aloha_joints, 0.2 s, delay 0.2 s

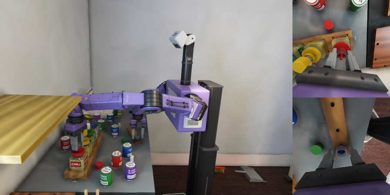R joints 64 22 102 119 23 130 127, 338 1 39, 0 0 -100, -99 -14 1, 49. L joints 111 29 54 52 -29 -99 19, 651 296 141, 0 0 -100, 46 89 0, 31. Torso joints 724. Base. Camera 476 1222 627, -15 -95 -26, -99 14 4
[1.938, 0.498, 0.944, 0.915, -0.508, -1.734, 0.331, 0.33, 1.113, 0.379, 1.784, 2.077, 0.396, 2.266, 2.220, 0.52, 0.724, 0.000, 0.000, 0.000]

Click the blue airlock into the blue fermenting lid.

[1.908, 0.493, 0.938, 0.905, -0.527, -1.693, 0.308, 0.22, 1.087, 0.375, 1.787, 2.063, 0.369, 2.266, 2.203, 0.52, 0.724, 0.000, 0.000, 0.000]
